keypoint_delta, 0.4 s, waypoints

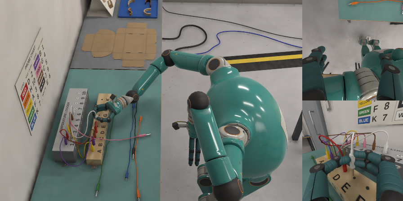R -273 1337 1291, -76 1 -65, -65 -1 76, 5, tips 0 -12 129, 12 10 130, -12 10 130. L 161 1099 913, 0 100 0, 4 0 100, 126, tips 0 75 145, 12 -74 147, -12 -74 147. Base. Camera 1449, 0 69 73, 100 0 0

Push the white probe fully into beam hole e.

R497509501496503503503503495t500518488i500483488m500484491 L500500500 B500500500
